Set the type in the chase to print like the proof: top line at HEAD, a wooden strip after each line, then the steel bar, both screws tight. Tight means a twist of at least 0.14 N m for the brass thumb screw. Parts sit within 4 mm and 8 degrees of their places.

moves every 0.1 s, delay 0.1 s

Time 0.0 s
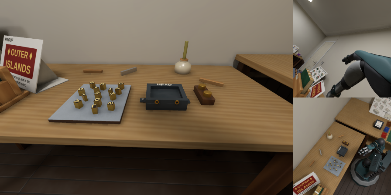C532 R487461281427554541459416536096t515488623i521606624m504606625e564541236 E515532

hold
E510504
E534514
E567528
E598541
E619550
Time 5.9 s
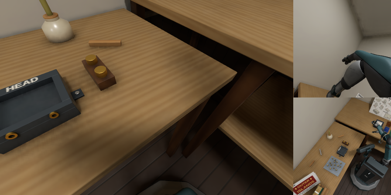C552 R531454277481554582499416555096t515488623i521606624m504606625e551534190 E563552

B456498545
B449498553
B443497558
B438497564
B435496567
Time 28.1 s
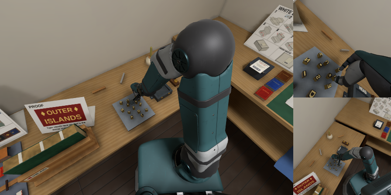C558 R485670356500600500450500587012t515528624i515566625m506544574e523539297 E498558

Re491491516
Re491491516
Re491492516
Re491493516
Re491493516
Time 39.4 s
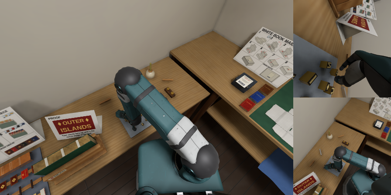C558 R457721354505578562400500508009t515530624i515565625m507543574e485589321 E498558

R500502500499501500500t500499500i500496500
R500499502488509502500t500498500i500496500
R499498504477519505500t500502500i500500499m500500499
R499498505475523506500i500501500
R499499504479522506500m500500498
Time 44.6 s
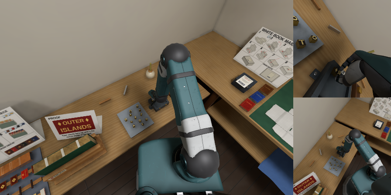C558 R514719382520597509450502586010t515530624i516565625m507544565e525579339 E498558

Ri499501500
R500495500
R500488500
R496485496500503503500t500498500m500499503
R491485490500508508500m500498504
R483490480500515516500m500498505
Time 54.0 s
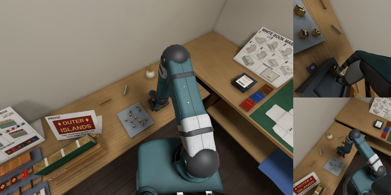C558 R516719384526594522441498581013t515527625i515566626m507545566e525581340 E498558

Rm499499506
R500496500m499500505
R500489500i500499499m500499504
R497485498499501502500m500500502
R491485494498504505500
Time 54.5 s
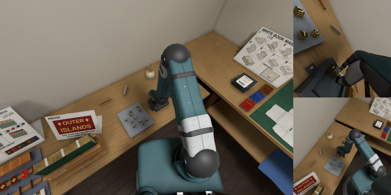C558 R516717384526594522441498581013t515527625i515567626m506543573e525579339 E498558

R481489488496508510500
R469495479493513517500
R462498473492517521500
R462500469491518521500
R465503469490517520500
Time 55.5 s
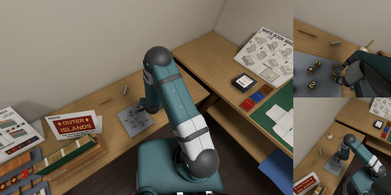C558 R489717361478597497484500599013t515527625i515566625m506543574e509579333 E498558

hold
R500500500500500500500
hold
R499503501t500506500i500496500
R498508503500498499500
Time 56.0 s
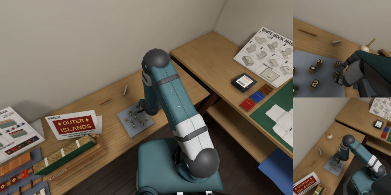C558 R488719360477597496484500599013t515527625i515566625m506543574e508581334 E498558

R497509503t500505500i500496500
R499505501t500505500i500496500
R500501500t500505500i500496500
Rt500505500i500495500
R501500500500504503500t500502499i500498499
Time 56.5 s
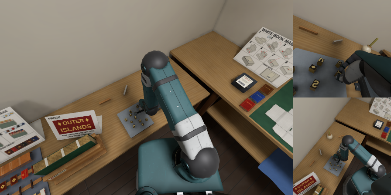C558 R487722361478598496483500598003t515534625i515561626m506543574e507584335 E498558

R502501500499512510500i500499499m500500499
R503502499499520517500
R504503498501524523500m500500498
R505504497504524527500
R505505497506522529500
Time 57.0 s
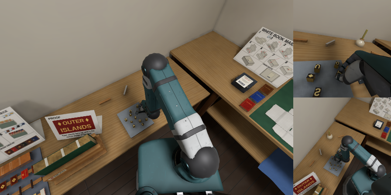C558 R487723361451587507514500599003t515535624i515561625m506544573e508593339 E498558

R504504497506515523500
R502502498503507511500
R501500500501502503500
hold
R500500500
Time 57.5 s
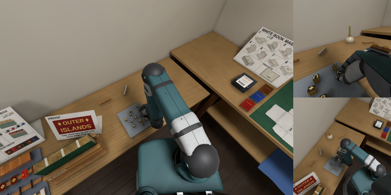C558 R488723361433571522532500595003t515535624i515561625m506544572e507603341 E498558

Rt500501500i500499500
Rt499500500i500500501
R500496500t500498500i500502500
R500489500t500496500i500504500
R500488500502497496500t501495500i500505499
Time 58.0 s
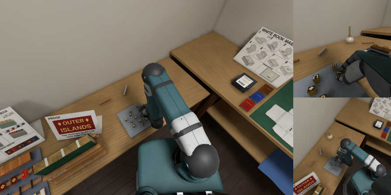C558 R488723361433571523532500595004t514534625i515562626m506543572e507602340 E498558

R499493501504492490500t501495500i500503500m500500501
R498497500507486482500
R496498500511479473500t500498500m500500502
R495498500513474469500
R495498500513473468500
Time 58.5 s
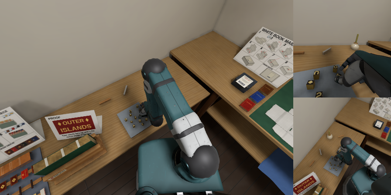C558 R488720361450584519509483598012t515528624i516566626m506543573e507595339 E498558

R495498499514472467500
R495499498514471468500
R495500497514470468500
R495500497515470469500
R496500498515470469500
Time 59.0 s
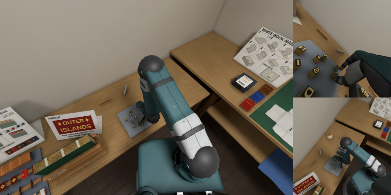C558 R487719361495596529443473578012t515528624i516566626m506543574e504589335 E498558

R497501497515470470500
R498501497513474475500
R498501498509481481500
R499501499506489489500
R500501499503495496500
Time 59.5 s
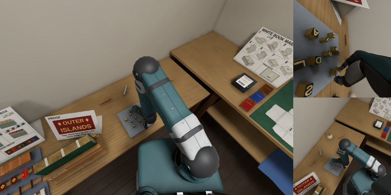C558 R487719361519579558406499533012t515528624i516566626m506543574e500588332 E498558

R500500500500499499500
hold
R500500500
R500503500t500506500i500495500
R499508502
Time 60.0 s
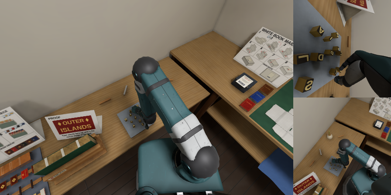C558 R487719360520578559405501531012t515528624i516566626m506543574e499588332 E498558

R499509502t500505500i500494500
R499505501t500505500i500494500
R500501502494505503500t500502499i500497499
R500499504483516508500m500500499
R500499505477523512500t501502499
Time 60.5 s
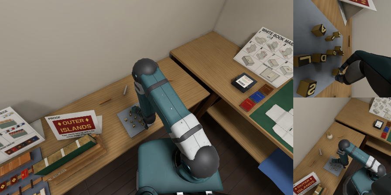C558 R486722361520581555406500534005t514532625i515561626m506543574e499590333 E498558

R500498505478525513500m500500498
R500499503485520510500
hold
R501499501499502501500
hold
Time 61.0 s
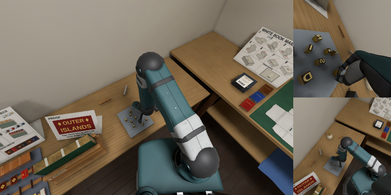C558 R486722362517596521424500565006t515532624i515561625m506544572e503583332 E498558

R500500500
R500498500t501506499i501495499m500500499
R500494500t501508498i501494498m500500497
R501485500m500500497
R501475500i501493498m500500497
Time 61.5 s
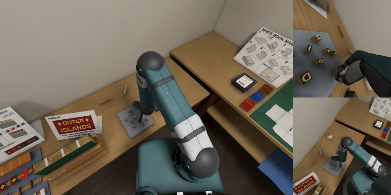C558 R486721362517596521424500565005t515533624i516561625m506544571e504581332 E498558

R509471509499503500500m500500497
R524476523497508499500m500500497
R536485533497512499500m500500497
R544493537497514500500
R550498536497515499500
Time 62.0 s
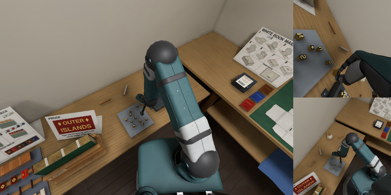C558 R498709372521597515434503575004t515533624i516561625m507544566e517570331 E498558

R554499534496515499500
R548502528497513500500
R534509518498509500500
R519511509499505500500
R509505503
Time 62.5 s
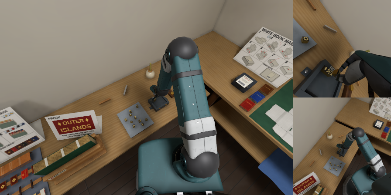C558 R518710385523597505451508587004t515533624i516561625m507544565e528572336 E498558

hold
hold
hold
hold
R501501499503498499500
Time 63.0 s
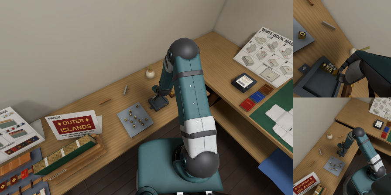C558 R521712386523597504453508588004t515533624i516561625m507544565e530573337 E498558

R501503498506496498500
R500506499
R500509500
R500512500
R500512500
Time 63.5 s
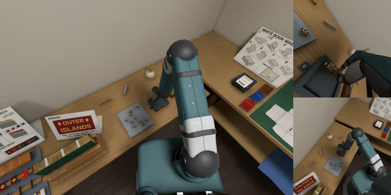C558 R521714386525596510450504586004t515533624i516561625m507544565e529576338 E498558

R498509500
R497505500
R497502499500500500500
R497500498
R498500499500500500500
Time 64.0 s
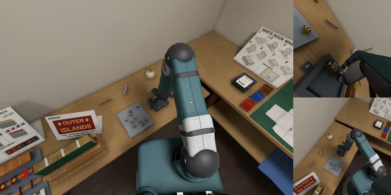C558 R520718386524596510450504586004t515533624i516561625m507544565e529579340 E498558

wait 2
R500500500500500500500
Rt500505499i501495499
Rt500502500i500498500
Rt500499500i500501500
Rt500497500i499503500
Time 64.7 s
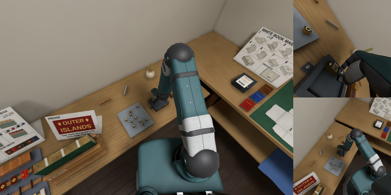C558 R520719386524597510449504586005t515532625i516561626m507544565e528580340 E498558

Rt500496500i500505500
Ri500504500
Ri500503500
Ri500502500
Ri500502500
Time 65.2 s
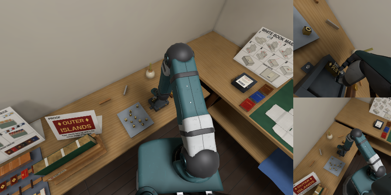C558 R520719386524597510449504586012t515528625i516566626m507544565e528579340 E498558

hold
R500499500
R500493500
R498486499m500500503
R491484496500501502500i499499500m500499506
R480486494499502505500m500500506
R465492488498503508500i500499500m500500505
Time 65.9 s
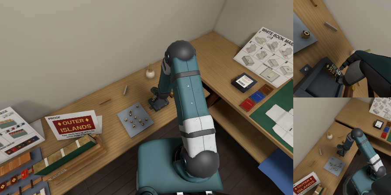C558 R518714385523597510450503586012t515528625i515567626m507543568e528575338 E498558

R453498482497504511500m500500502
R447500478496504512500m500500502
R447500475496504512500t500499500
R449500472496504512500
R451501469495504512500
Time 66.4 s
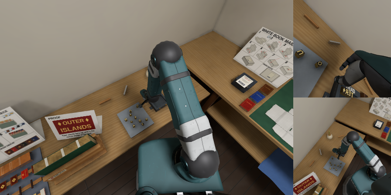C558 R491712373502600502457499590012t515527625i515567626m507543573e511573331 E498558

R454503467494504512500
R459507468494504510500
R472514478496502507500
R486519488498501504500m500500501
R494514495
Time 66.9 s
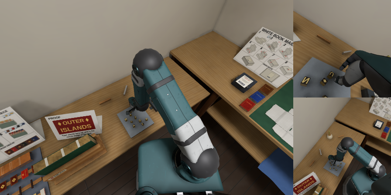C558 R472715360486599494462500593013t515527625i515567626m507543574e500577327 E498558

R498505498
hold
hold
R498506502t500506500i500494500
R496511502
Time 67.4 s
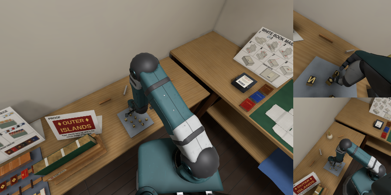C558 R470719358484599494463500593013t515527625i515567626m507543574e498580328 E498558

R497508501t500506500i500494500
R499502501500499500500t500506500i501494500
R499499500503492495500t500502499i500497499m500500499
R498500499506483489500
R497501499509476486500m500500498
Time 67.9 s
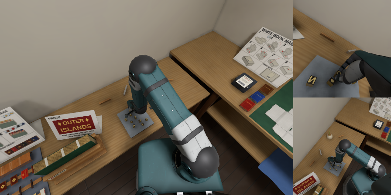C558 R469722359488599495458500591005t515532625i515561626m507543574e497583328 E498558

R497500498511473485500
R497500497513472485500
R498501496514473486500
R499502496515475488500
R499502496514479491500
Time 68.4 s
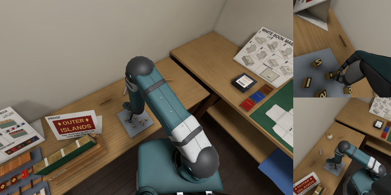C558 R468722358514597521417500555006t515532625i515561626m507543572e494583326 E498558

R499501497509488495500
hold
hold
R500496500t501505499i501497499
R500490500t501508498i501494498m500500497
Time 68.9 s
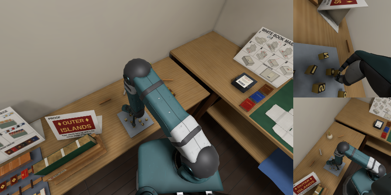C558 R468722358516593534409500542006t515532625i515561626m507543572e493584325 E498558

R501480500
R502472502497504501500i501494498m500500497
R509473510488516503500m500500497
R516479518479529506500m500500497
R520488523475537507500m500500497
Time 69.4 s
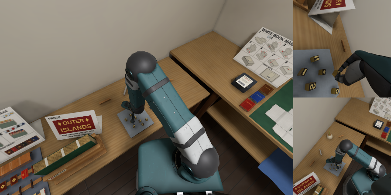C558 R470712360517596524414502551004t515533624i516560625m507544569e498573323 E498558

R523496523474541506500m500500497
R525499523475544505500
R527500522476545504500
R529501520478545503500
R529501519479546501500
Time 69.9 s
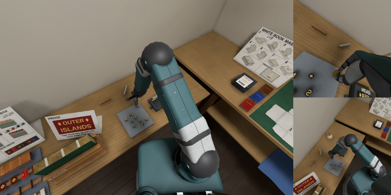C558 R481709369501595468473531591004t515533624i516560625m507544565e509570328 E498558

R529500518480546499500
R530501516481546497500
R530501515482546496500
R529501513483545494500
R528500511484544491500
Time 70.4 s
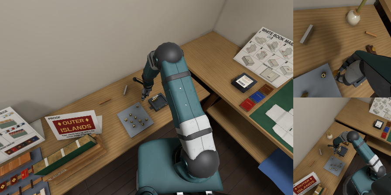C558 R496709378464579451549561563004t515533624i516561625m507544565e519577336 E498558

R527500510484544489500
R526500509484543487500
R525500508484542485500
R525500508484540482500
R525500507484539480500
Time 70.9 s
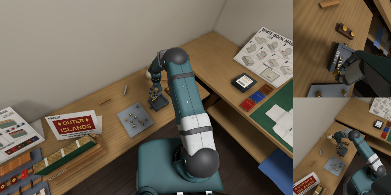C558 R511709384446577467584552485004t515533624i516561625m507544565e527587343 E498558

R524499507485537478500
R523500506486534477500
R518506504489525482500
R510512502493514489500
R504509501496506495500
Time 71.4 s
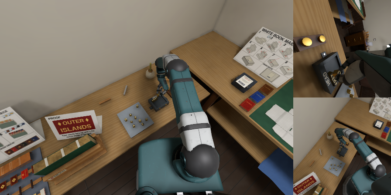C558 R525710388461589477564508423004t515533624i516560625m507544565e533609348 E498558

R501504500499502498500
hold
hold
R499504500499501499500
R499509499498502498500
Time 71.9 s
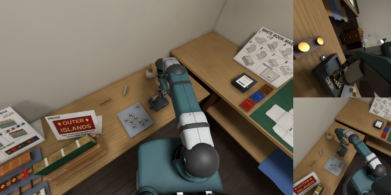C558 R526712389463590477561504421004t515533624i516560625m507544565e533611349 E498558

R499512499498501499500
R499513500
R498510500500500499500
R497504499
R496501498501500499500
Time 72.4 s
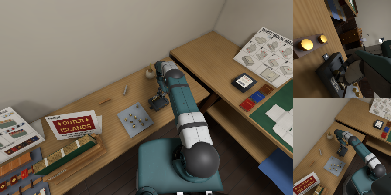C558 R525718388465590475560501420004t515533624i516560625m507544565e532619348 E498558

R496500498
hold
hold
R500500500
hold
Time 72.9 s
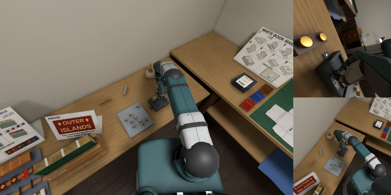C558 R523718388466591476560501420004t515533624i516560625m507544565e531618348 E498558

Rt501505499i500495499m500501500
Rt500502500i500498500m500501500
Rt500499500i500501500m500499500
Rt500497500i500503500m500499500
Rt500496500i500504500
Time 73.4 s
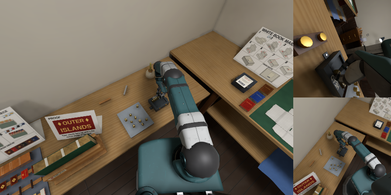C558 R523718388466591476560501420006t515532625i516561626m507544565e531618348 E498558

Ri500503500
Rm500501503
Rt500499500i500501500m500500504
hold
Rm499498504
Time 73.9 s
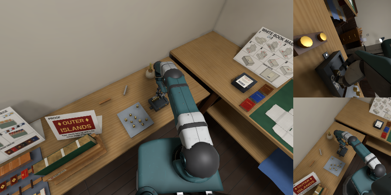C558 R523718388466591476560501420012t515528625i516566626m507543568e531618348 E498558

R500499500m499499504
R500493500
R499487500501499501500i499500500m500500502
R495484498505494505500m500501502
R489486496510487511500
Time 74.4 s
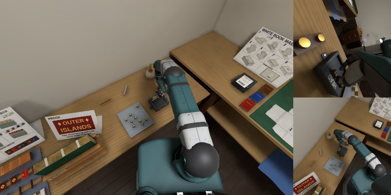C558 R522714387464590477563506423011t515528625i515566626m506542572e531610348 E498558

R481490493517477517500
R476493491522467521500m500501501
R473495489525461521500
R472496489526459518500
R472497489526457515500
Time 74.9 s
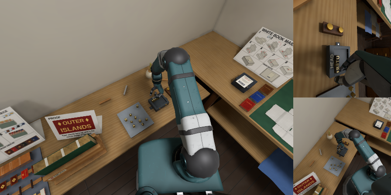C558 R510710383445582483583550475012t515528625i515566626m506543574e527586342 E498558

R473499488527456511500
R472500487528456508500
R472501487530456504500
R472503486531456501500
R472504484532456498500
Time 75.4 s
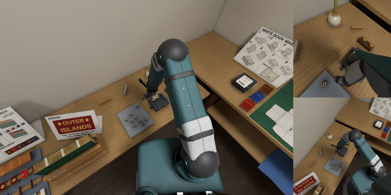C558 R495710376449584479554550568012t515528625i515566626m506543574e520571333 E498558

R471506482533458495500
R473510482531463494500
R481518487522475495500
R489523492512488498500
R495516497505496500500
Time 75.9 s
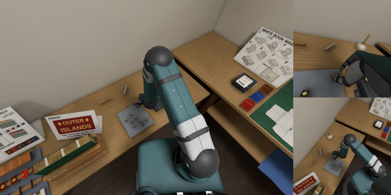C558 R484716369466594497499503600012t515528625i515566626m506543574e510578333 E498558

R498506499
R499501499
R500500499500500500500
R500500500
R500501501t500506500i501494500
R498506502500499500500
